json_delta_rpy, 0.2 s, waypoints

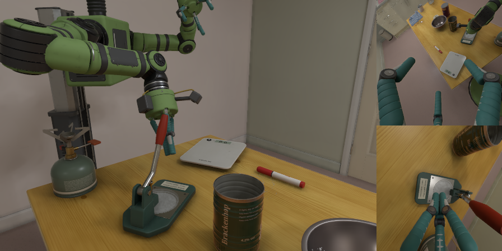R 361 -416 119, 25 -47 -85, 40 -75 53, 2. L 425 -4 442, 34 -72 -60, -89 -46 5, 102. Camera 453 -995 362, -8 95 -30, 100 7 -2

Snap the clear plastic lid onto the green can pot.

{"right": {"position": {"x": -9.9, "y": -30.9, "z": -56.0}, "rotation": {"roll": -1.5, "pitch": -0.9, "yaw": -0.1}, "grip": 0.00}, "left": {"position": {"x": -0.1, "y": -0.4, "z": -0.1}}}
